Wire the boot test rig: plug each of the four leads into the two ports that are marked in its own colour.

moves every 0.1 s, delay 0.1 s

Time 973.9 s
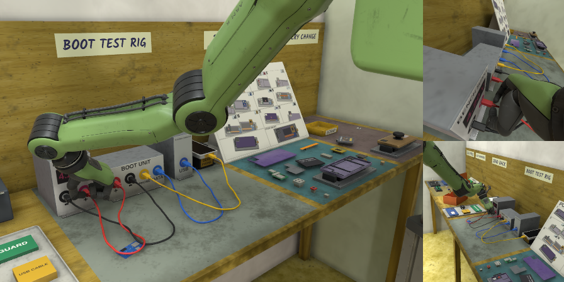C519 R431600431467592521578514561005t518533606i518562607m506544572r490540566e498536397

Rm500500502
hold
R500498499t500496500i500503500
R502489498501500500500m500500501
R505478495503500499500t500497500
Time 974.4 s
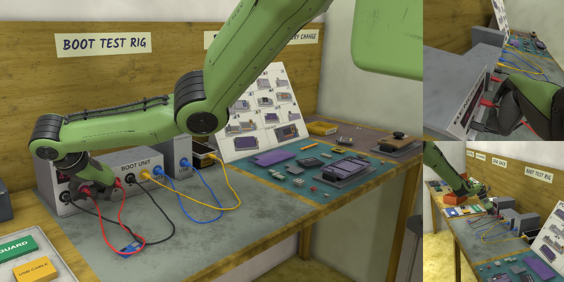C519 R431600430467592521578514561005t518532606i518562608m506544574r490540566e498536397

R514473490504499498500
R522474485504498496500
R525482485503497495500
R522490489502497495500
R513497495
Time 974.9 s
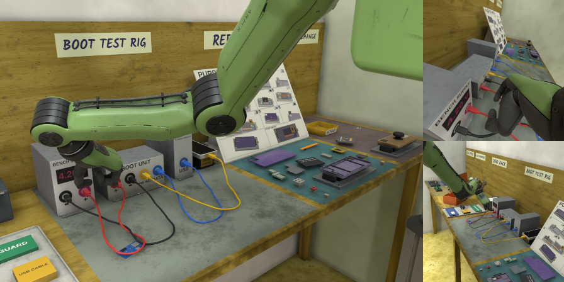C519 R439589425471592525577507564010t518529606i518565608m506544574r490540566e506538401

R504500498
hold
hold
hold
hold
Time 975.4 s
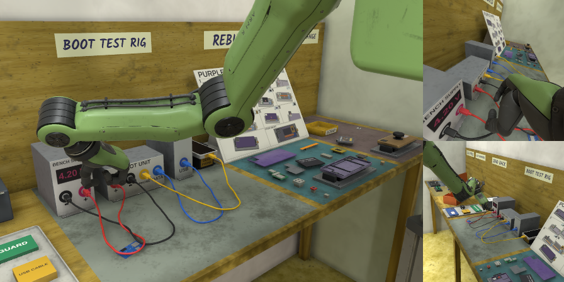C519 R443588424473593526576504565010t518529606i518565608m506544574r490540566e509539402

Rt500499501i499501502
R500500500t501493509i498509511
Rt501478517i497524517
Rt500469517i498533514
Rt500470509i500527506
Rt497478500i501516499
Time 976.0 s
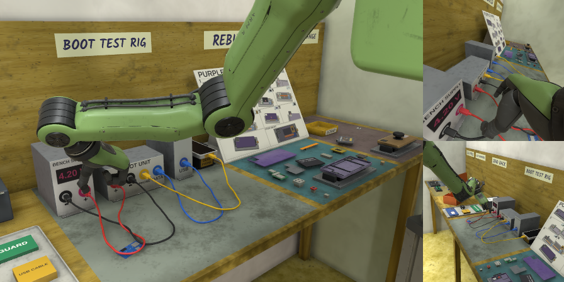C519 R443588424473593526576504565057t518499626i515599626m506544574r490540566e509539402

Ri501507498
Ri500504499
hold
hold
R508503496500498500500t499512501i499492501
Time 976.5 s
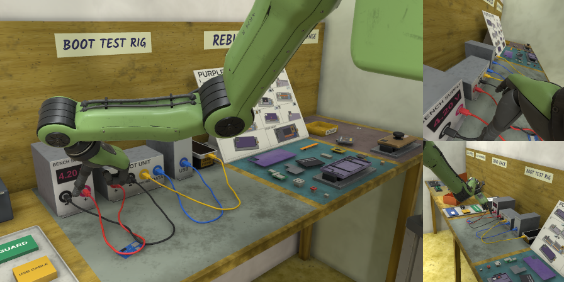C519 R443588424473593526576504565072t516488623i515606624m506544574r490540566e509539402

R517506493501496500500t500516502i500484502
R523508491501495500500t500515501i500484501
R524508490500495500500t500511500i500487500
R524508489500495500500t500510500i500489500
R524507490500496500500t500512500i500488500
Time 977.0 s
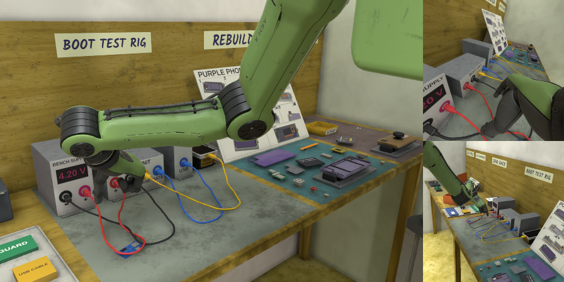C519 R452591420471593524571504570044t515506625i515586625m506544574r490540566e518541404

R525506490500496500500t500511500i500488500
R525505489499496499500t500510500i500488500
R525504489499495499500t500509500i500488500
R524503490499496500500t499509500i500488500
R525503490499496500500t500510500i500495500
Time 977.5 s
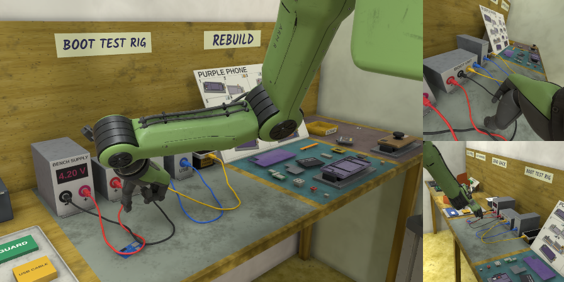C519 R466594414469593521564505576017t515523625i515566626m506544574r490540566e533542408

R524502489498496499500t500510500i500494500
R522501490498497499500t500504499i500495499
R518500492499497499500t501508497i502488497m500500498r500500498
R511500496t500503499i500497499m500499500r500500501
Rt500510498i501493498m500500498r500500499
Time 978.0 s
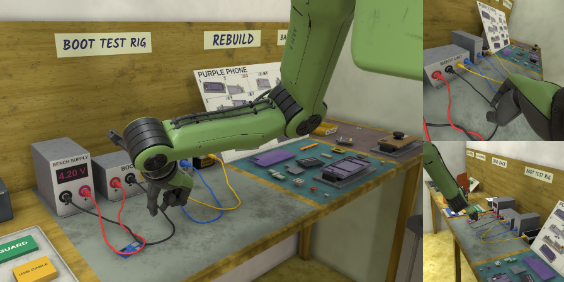C519 R476594410469594517560506580001t516534623i516556624m506544574r490540565e542541410

Rt501514496i502490496m500500497r500500497
Rt499498501i499505501m500500501r500500501
R500500499i499508503m500500502
hold
R500500499
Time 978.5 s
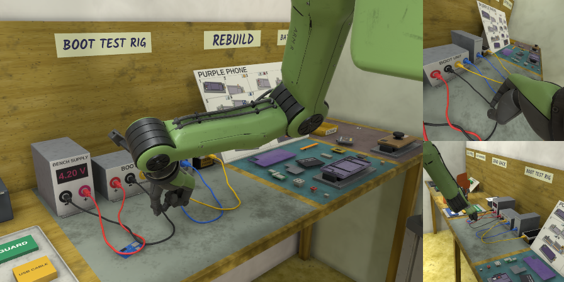C519 R477595410469594517560506580002t515535624i516560626m506544574r490540566e543541410

R499500499500500500500
hold
hold
hold
B500500505
B500500519
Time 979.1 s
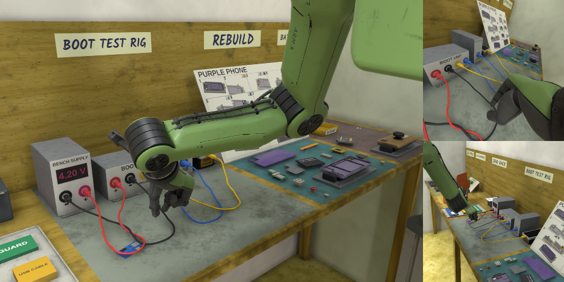C519 R477595410469594516560506580003t515534624i516560626m506544574r490540566e542541410

B500500537
B500500548
B500500546
B500500532
hold
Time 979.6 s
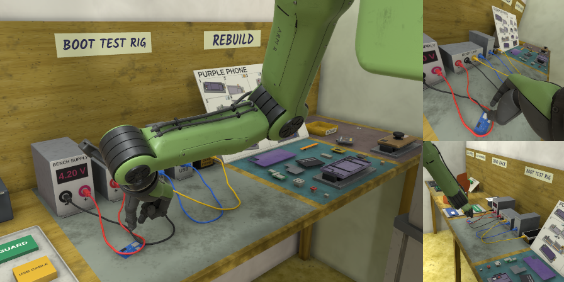C519 R466595397467594512549506587003t515534624i516560626m506544574r490540566e532541406

hold
hold
hold
hold
hold
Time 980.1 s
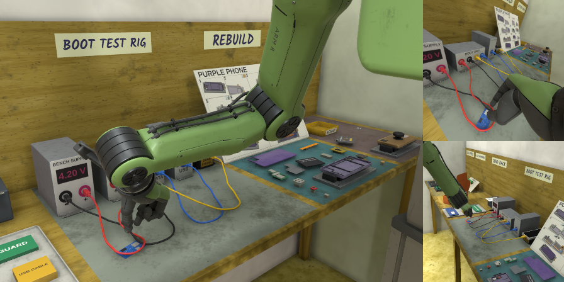C519 R465595396467594512548506587003t515534624i516560626m506544574r490540566e531541405

R497504500500504500500
R495509501500509501500
R492514501500512500500
R492517500501512498500
R493518500500511497500
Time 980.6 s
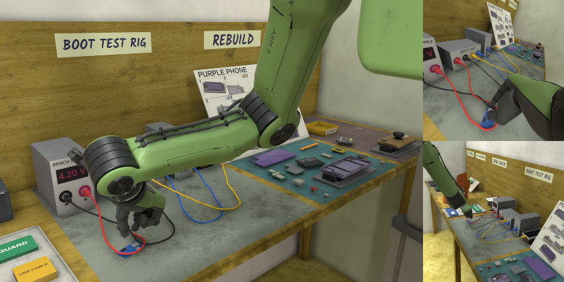C519 R463599397469594516559506581003t515534624i516560626m506544574r490540566e528543401

R496517500500509496500
R498513500500506496500
R499509499500503497500
R500505499500501498500
Ri499501500
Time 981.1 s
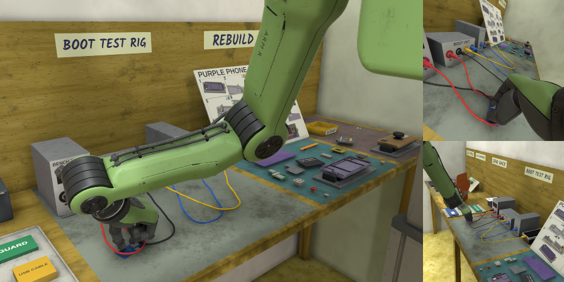C519 R462605397477595520568501573002t515534624i516559625m506544574r490540566e522546394

R499503501499496497500i499502500
R498503501498492495500i499503500
R497502501497488494500
R497502502496485494500t500499500i499504501
R497502503496484494500
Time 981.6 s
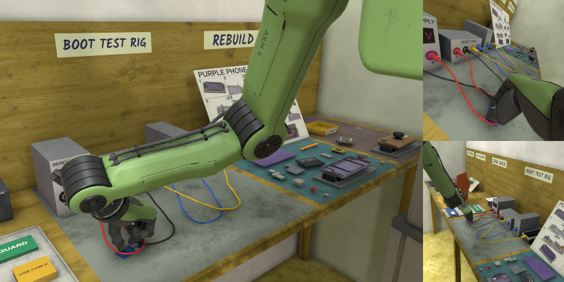C519 R461606397482597515559498581002t515534624i516559625m507544574r490540566e521546394

R497502502496484495500
R497502502497483496500i499504501
R497502502497483496500i499504501
R497502502497483495500
R496502502497483495500
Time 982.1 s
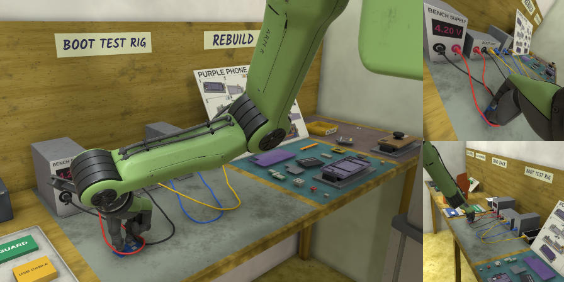C519 R460606397489599505531499595004t515533624i516560625m507544574r490540566e523544399

R497502502498483495500
R497502501498483495500i499503501
R496502501498483495500
R496502501499483494500
R497503501499483494500
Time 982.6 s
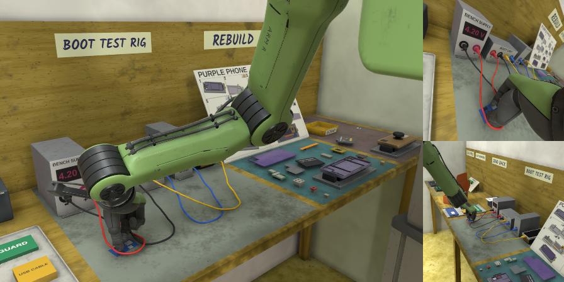C519 R458605398498600500502500600004t515533624i515561626m507544574r490540566e525542402

R497503500499483494500i499502501
R497502500499483494500
R496502500499483495500
R496501500499485497500i500499500
R497501500499488499500
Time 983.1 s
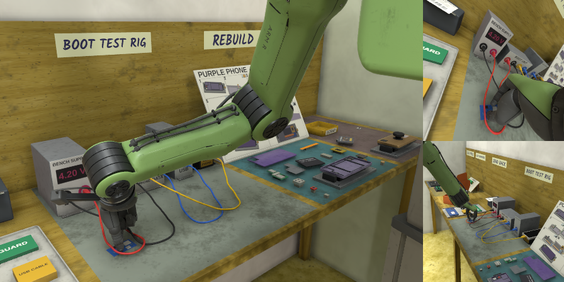C519 R457606398507600501474501596005t515533624i515562626m507544574r490540566e526540405

R498501500499492500500i500499499
Ri500499499
hold
hold
hold
R501501500
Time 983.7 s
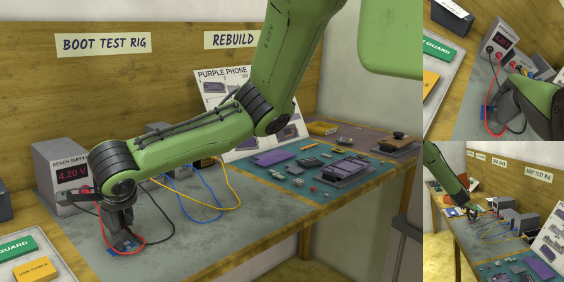C519 R456606398507600500467502594004t515533624i516560625m507544574r490540566e526539406

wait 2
R503496500500503503500t500502500i500497500
R506491500499506507500t500504500i500496500
R509490499498510509500i500495500
R511494496498514508500t500504500i501495500
R512497495497516507500t500503500i501495500
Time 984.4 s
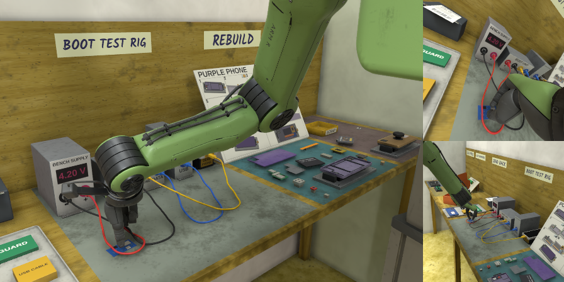C519 R458603398499600499474501597000t515536624i516557626m507544574r490540566e529538409

R513500494497516506500t500503500i501495500
R512502494497516506500t500503501
R511504494497515505500t500504500
R508508495497511504500t500502500i500498499
R505510497498506502500t501506498i501493498m500500499r500500499
